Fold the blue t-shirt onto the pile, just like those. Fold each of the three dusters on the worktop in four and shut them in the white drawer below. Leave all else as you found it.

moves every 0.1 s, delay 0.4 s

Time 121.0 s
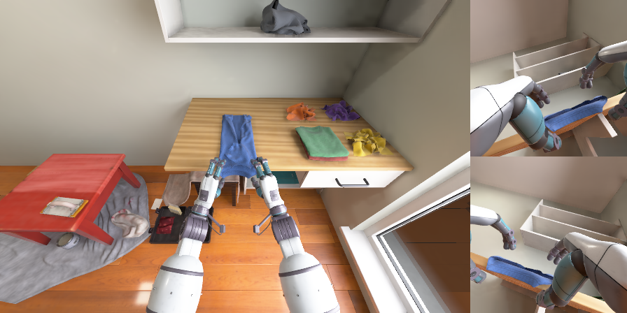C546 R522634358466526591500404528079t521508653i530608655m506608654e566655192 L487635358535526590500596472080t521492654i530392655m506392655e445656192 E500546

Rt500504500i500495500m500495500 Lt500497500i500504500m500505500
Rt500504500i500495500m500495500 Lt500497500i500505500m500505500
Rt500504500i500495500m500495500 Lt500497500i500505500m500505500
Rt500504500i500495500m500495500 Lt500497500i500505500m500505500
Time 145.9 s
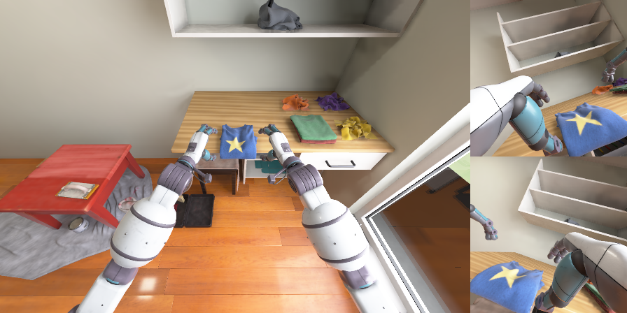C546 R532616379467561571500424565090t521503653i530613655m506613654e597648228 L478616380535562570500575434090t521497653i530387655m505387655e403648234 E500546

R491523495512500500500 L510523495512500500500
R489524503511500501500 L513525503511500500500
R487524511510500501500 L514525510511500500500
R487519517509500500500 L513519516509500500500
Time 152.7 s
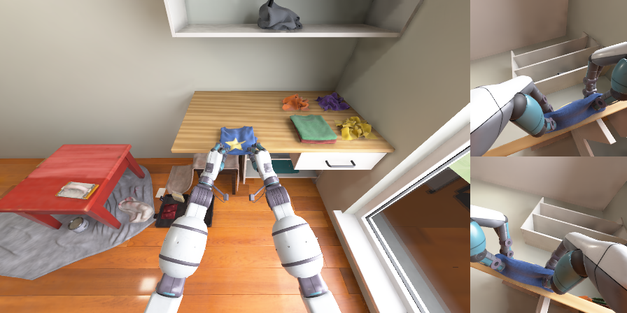C546 R520630387467530589500405532003t520541654i527564655m506565656e568656222 L489630387535529589500595469003t522459654i531436655m506435655e440657224 E500546

R500469507494500500500 L500470507494500500500
R500469509494500500500 L499469509494500500500e476491528
R500467511494500500500m501488494 L500468510494500500500e475489532
R500467512494500500500i501479491e518489532 L499467512494500500500e477487535
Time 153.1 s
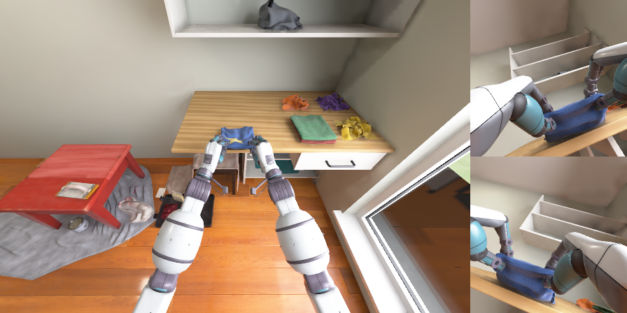C546 R520620387466534588500407536003t520541654i527564655m506565655e573655226 L489620388535535587500593463003t522459654i531436655m506435655e433656229 E500546

R500467513494499500500e519487535 L500467513494500500500e479485537
R500468514493499500500e515486536 L500467514494500500500
R500468514493500500500e512485536 L500468514493500500500
R500468513493500500500e510484536 L499468514493500500500
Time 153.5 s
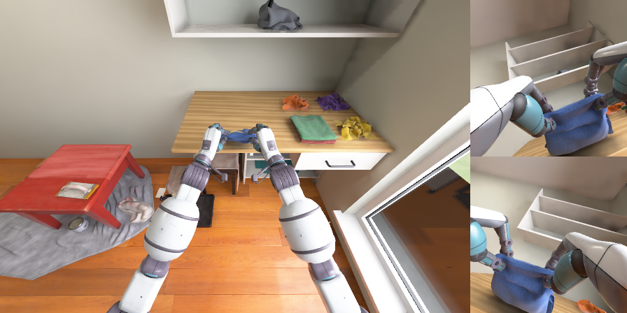C546 R520607391467542585500410544002t521542654i527564655m506564655e578653236 L489607391535542584500589455003t522459654i531437655m506435655e424653240 E500546

R500469514493500500500e509483536 L500469513493501500500
R500470514493500500500 L501470513494501500500
R500471515494500500500 L500471514494500500500
R499473515494500500500 L500473515493500500500
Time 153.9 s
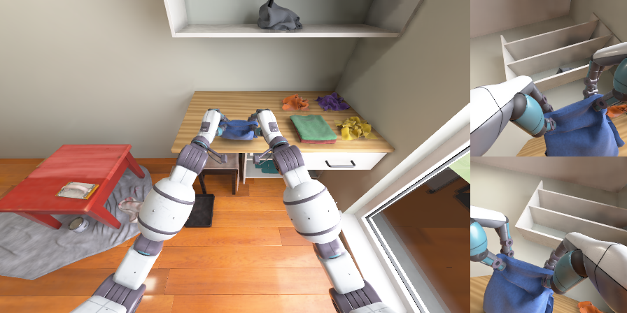C546 R520594396466549580500415553002t522541654i531564655m507564655e584647250 L489595397534550580500585447003t522459654i531437655m506435655e417647255 E500546

R500474515494500500500 L500474515493500500500
R500475514494500500500 L500475514494500500500
R500477514494500500500 L500478513495500500500
R500479513495499500500 L500479513495501500500
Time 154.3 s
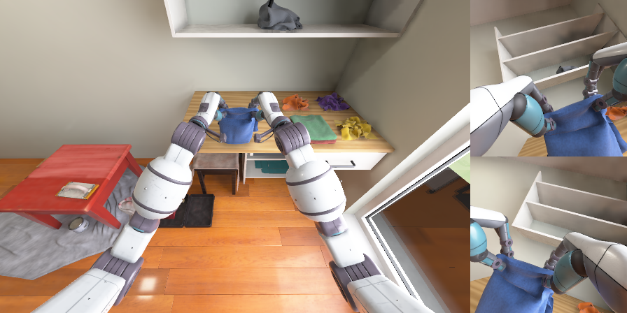C546 R520582402466557575501420560002t522541654i531564655m507564655e587640265 L489583402535557575500580440003t522459654i531437655m506435655e413639270 E500546

R500482512496499499500 L500482512496501500500
R500485510496500499500 L500485511496500500500
R500491506 L500491506
R500495502
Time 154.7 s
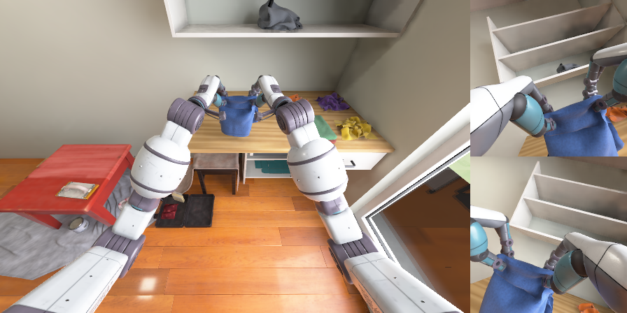C546 R520572408466563570501426567002t522541654i531564655m507564655e587632278 L489573408534563570500574433003t522459654i531437655m506435654e413630283 E500546

Ri498479491
Lm501510495
Rt503534487
Rm500489494
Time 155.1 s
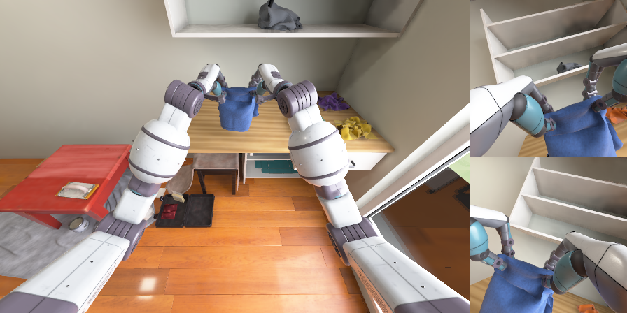C546 R520566412466567566500429571002t522541654i531564655m507564655e587626286 L489567412535567566500570429003t522459654i531437655m506435654e414624291 E500546

hold
hold
Rm501489494
hold
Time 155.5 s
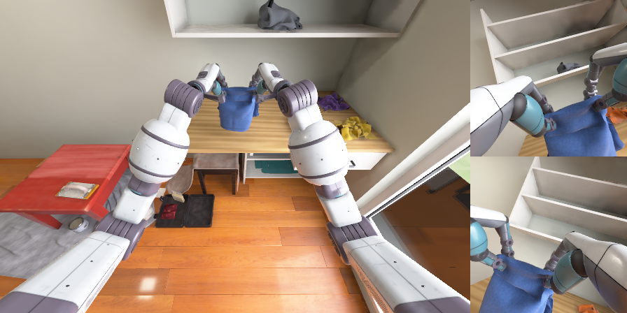C546 R520566412466567566500429571002t521541654i528563655m507563655e587626286 L489567412535567566500570429003t522459654i531437655m506436654e414624291 E500546

hold
hold
hold
hold
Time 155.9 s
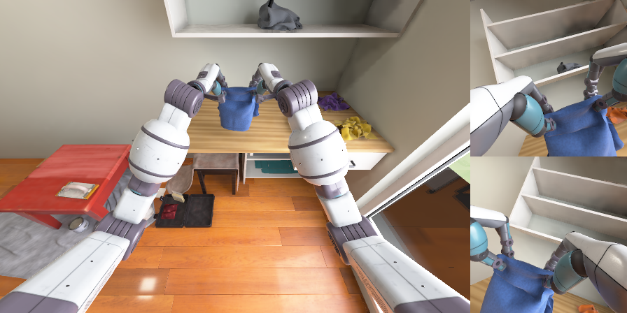C546 R520566412466567567500429571002t521541654i528563655m506563655e587626286 L489567412535567566500570429003t522459654i531437655m507436654e414624291 E500546

hold
hold
hold
hold
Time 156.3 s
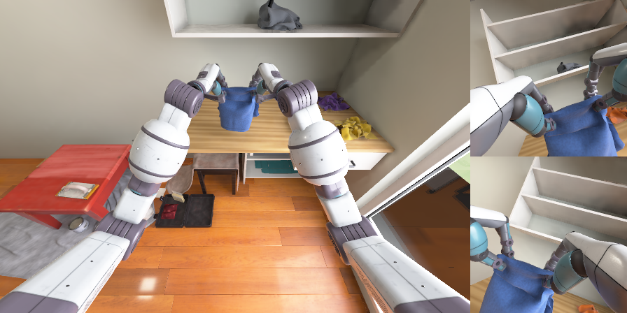C546 R520566412466567567500429571002t521541654i528563655m506563655e587626286 L489567412535567566500570429003t522459654i531437655m507436654e414624291 E500546

hold
B501498500
B501493500
B502487500
B503482501
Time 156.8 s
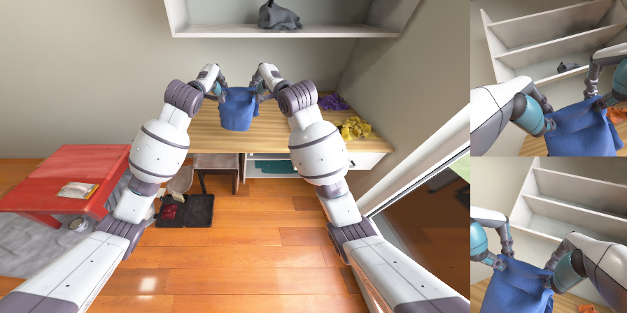C546 R520566412466567567500429571002t521541654i528563655m506563655e587626286 L489567412535567566500570429003t522459654i531437655m507436654e414624291 E500546

B505476501
B506472501
B506468501
B506466501
